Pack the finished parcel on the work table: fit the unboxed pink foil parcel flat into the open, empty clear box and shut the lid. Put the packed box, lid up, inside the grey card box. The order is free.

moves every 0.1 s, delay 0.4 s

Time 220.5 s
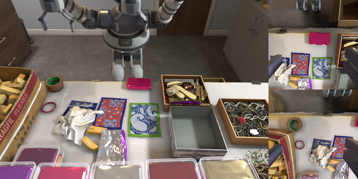C543 R414597458500600500600500498120e388571511 L497602467500600500600500498120e555566494

hold
R508503500500496500500 L507502499501496501500
R521508501500490500500 L518505497504490503500
R534514501500485500500 L528508495506485504500
R541516501500482500497 L533509495507483505500
R543517501500480500500 L533509495507482504500
R543517502500479499500e512500486 L532509495507482504500e530514502
R544518502500479499500e514501484 L532510494508482504500
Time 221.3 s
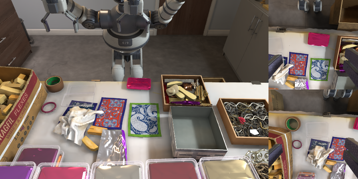C543 R419599458500600500600500506120e388571511 L501603467497600503600502506120e558567494

R544518501500479499497e516501484 L532510494507482505500
R544518501500480499500e519500484 L532510494507482504500
R544517502500480499500e520501483 L532509495507482504500
R544517502500480499500 L532509495507482504500
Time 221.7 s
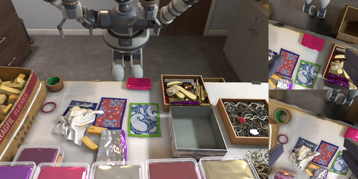C543 R435605459499600500595501531117e392570507 L513607465490599510595507529120e570571496

R544518501500479499500 L533509494507482504500
R545519501500479499500 L533509494507482504500
R544518501500480499497 L532509494507482504500
R544520501500480499500 L532509495507482504500
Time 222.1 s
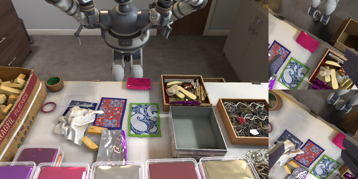C543 R451612459499600500584500555114e399570501 L525611463480597516585509552120e581577497

R544523501500479499495e530509481 L532509495507482504500
R544528501500479499500e530512481 L532509494507483504500
R544532501500479499500e531515481 L532510494507482504500
R543537501500480499500e531517482 L531509494506483504500
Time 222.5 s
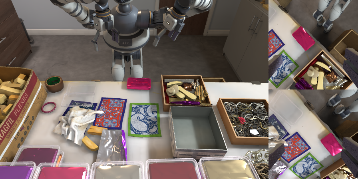C543 R468619460500600500566500575114e409571494 L538614460470593519570508571120e589582501

R542542501499481499500e532519483 L529508495506484504500
R539546501499482499500e531521484 L523506496505488503500
R536549501499484499496e530524485 L515505497504491502500
R533547501500485499500 L508502498
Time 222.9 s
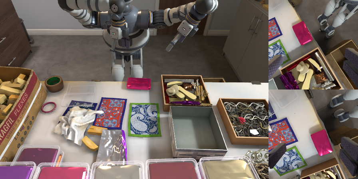C543 R484629460499600501544500590109e421575487 L550618458460589520551504586120e596588505

R530545501500486499500
R523534500499489499500 L501500500
R516523500499492499500
R508512499
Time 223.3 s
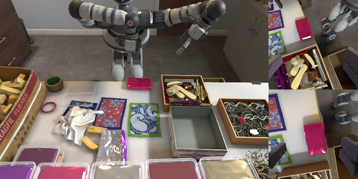C543 R499647460499600500522500597109e434582481 L558620457453586518537500593120e600592508

R503505499
hold
hold
R500502500500500500497
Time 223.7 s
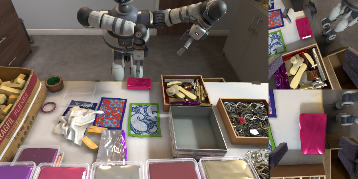C543 R507659461500600500509500600105e443590478 L558620457453587518536500593120e600592508

R500513500
R500525500500500500496
R500533500e501517493
R500533500e502517494
R500528500e501515495
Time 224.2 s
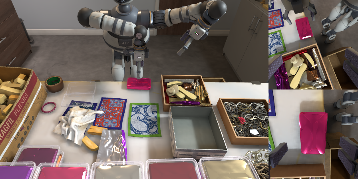C543 R507659461500600500509500600105e443590478 L558620457453587518537500593120e600592508

R500521500e503510497
R500515500e501507498
R500513500e501507498
R500507500
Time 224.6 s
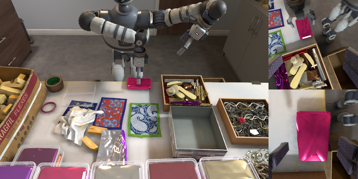C543 R507670461500600500509500600101e444596476 L558620457453587518537500593120e600592508

hold
R500500500
R500500500500500500480
hold
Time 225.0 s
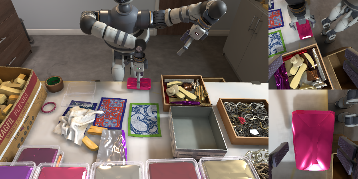C543 R507677461500600500509500600101e445599475 L558620457453587518537500593120e600592508

hold
hold
hold
hold
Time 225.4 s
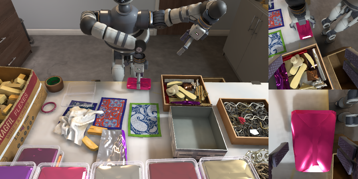C543 R507678461500600500509500600101e445600475 L558620457453587518537500593120e600592508

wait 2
R500483500
R500465500
R498446499
R491444499e487474508
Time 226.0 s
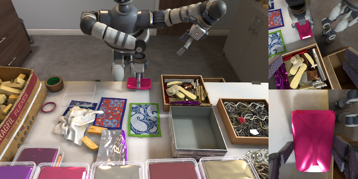C543 R507678461500600500509500600082e445599475 L558620457453587518537500593120e600592508

R473458496500498500500e472481504
R454479493e454490501
R441495491501497500500
R437499490501497501500
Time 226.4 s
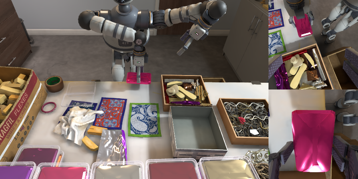C543 R507664461500600500509500600082e443594477 L558620457453587518537500593120e600592508

R436500490501496501500
R436502490500497501500e446504510
R436502490500497501500e445508513
R437501491500497501500
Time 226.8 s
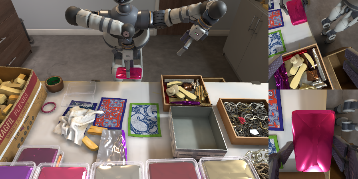C543 R490656458501600500505500600082e429588478 L558620456453587518537500593120e600592508

R436501491501497501500
R437502491501497501500
R436502490500497501500e457513523
R436502490500497501500
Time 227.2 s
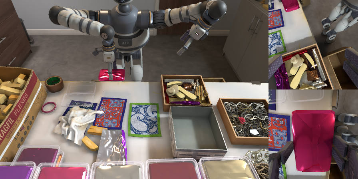C543 R467657455501600499501501600082e408589482 L558620456453587518537500593120e600592508

R440505491500497501500
R446509492500497501500
R464517495
R482521498500499501500
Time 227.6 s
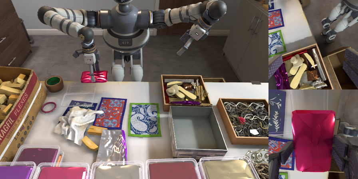C543 R443657451501600500497500600082e390592490 L558620456453586518537500593120e600592508

R495517500
R499508500
hold
hold
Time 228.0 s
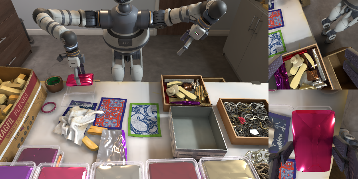C543 R426661449501600500494500600082e379597498 L558620457453587518537500593120e600592508

hold
R500506500
R500512500
R500516500
R500513500
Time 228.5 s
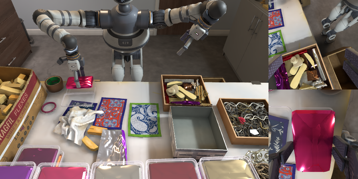C543 R425665449500600500494500600082e379599497 L558620456453587518537500593120e600592508

R500512500e498508498
R500511500
R500511500
R500510500
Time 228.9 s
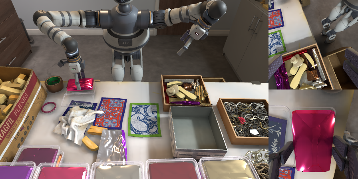C543 R425669449500600500494500600082e379600497 L558620456453587518537500593120e600592508

R500506500
R500503500500500500506
hold
hold
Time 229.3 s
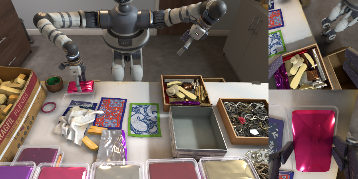C543 R425673449500600500494500600082e379603496 L558620456453587518537500593120e600592508

hold
hold
hold
R500498500500500500503
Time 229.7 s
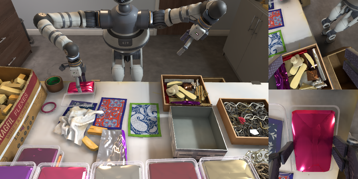C543 R425674449500600500494500600083e379603496 L558620457453587518537500593120e600592508

R500490500
R500480500
R500477500
R500480500
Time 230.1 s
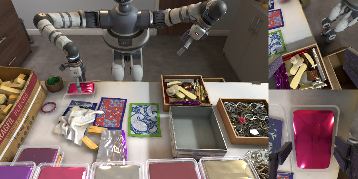C543 R425675449500600500494500600091e379603496 L558620457453587518537500593120e600592508

R500488499
hold
hold
hold
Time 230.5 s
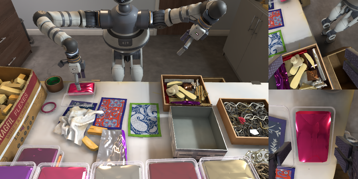C543 R425668449500600500494500600091e379601497 L558620457453587518537500593120e600592508

R501499484503500500508
R502497466506500500516
R504495449508500501500e541505462 Le500500500
R504496443509500501523
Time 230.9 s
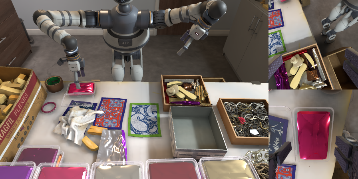C543 R425666449500600500494500600091e379599497 L558620457453587518537500593120e600592508

R504502446509500501500
R504510455507500501500
R503522475504500501500
R501530494
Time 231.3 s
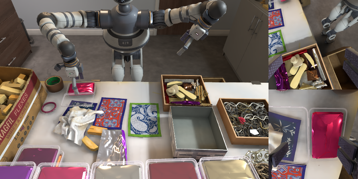C543 R426664436500600509494491599111e387600489 L558620456453587518537500593120e600592508

R499532505
R499526507
R499515506
R499503506
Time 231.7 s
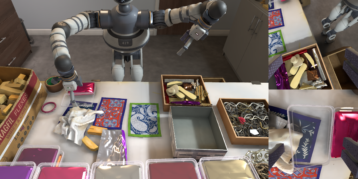C543 R427669422500598519494481598115e408607476 L558620456453587518537500593120e600592508

R499488506
R500477506e492491505
R499471508e490488507
R499470512
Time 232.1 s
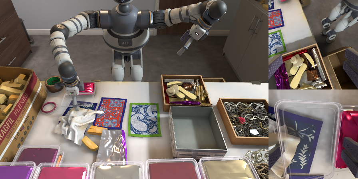C543 R427678424499598518494482598115e405610476 L558620456453587518537500593120e600592508

R498469519
R499467526500500500496
R498469534
R497473538500500500470
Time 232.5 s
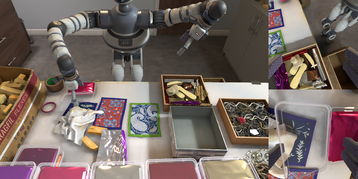C543 R426669427499599517494483598115e402607478 L558620456453587518537500593120e600592508

R496481540495500499500
R496490540489500499460
R497504540488500499464e461504536
R498517538491500499461e468511530
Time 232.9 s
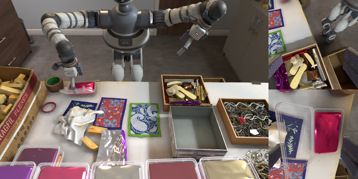C543 R426658437499599516494484599107e394599485 L558620457453586518537500593120e600592508

R499531531
R499538524
R499538515
R499532509
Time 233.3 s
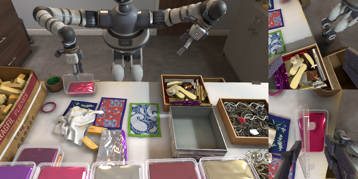C543 R425655452499600502494498600040e380595498 L558620457453586518537500593120e600592508

R500523504
R500517502
R500511502
hold
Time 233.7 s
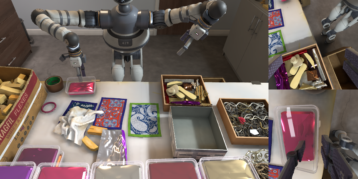C543 R424669460500600500494500600035e374600503 L558620457453587518537500593120e600592508

hold
hold
R500490502 L487503499500498500500
R499472502e499493504 L473506498500497501500
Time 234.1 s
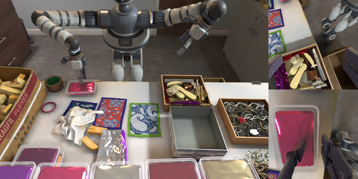C543 R424673460500600498494502600035e373602503 L558620457453587518537500593120e600592508

R495453500 L457509498500496502500
R490444500 L448511497500496502500e494499491
R481444500 L443514497500495502500
R473446500500500500509 L441514497500495503500
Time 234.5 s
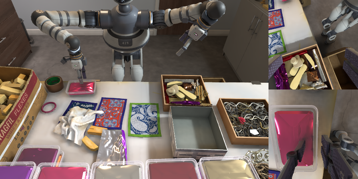C543 R424671461500600499494501600035e373602503 L556621456453586518535500594120e600592508

R465449500 L440513497500494504500
R460453501500500500537 L440513497500494504500
R454461501 L441514496500494503500
R450469501501500501540 L441514497500494503500e477494479
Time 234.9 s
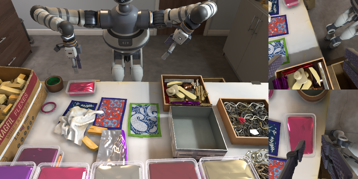C543 R419651461500600500494500600035e372597507 L537625455451586515530500595120e598591505

R447478501501500501540 L441514497500494503500e475495478
R448485501501500501535 L440514497500495504500e472495478
R458490500500500501500 L440513496500495504500e468494478
R471495501 L440514497500495503500e466495479
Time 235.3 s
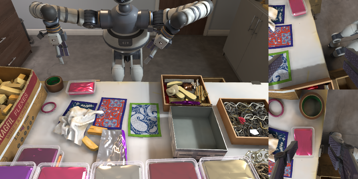C543 R404634461501600499494501600080e369595515 L514631454447584512523500597120e591587498

R485496500 L441513497499494503500e463495480
L441514497499494503500e460496481
L440514496499494504500
L440515496500494504500
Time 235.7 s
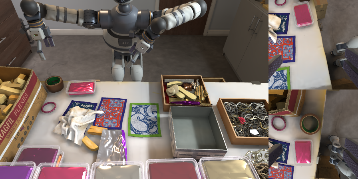C543 R387629461501600500494500600119e366597520 L492636453444582510517500599120e580585490

L441517496500494504500
L442520497500495503500
L444524497499495503500e452511488
L445526497499495503500
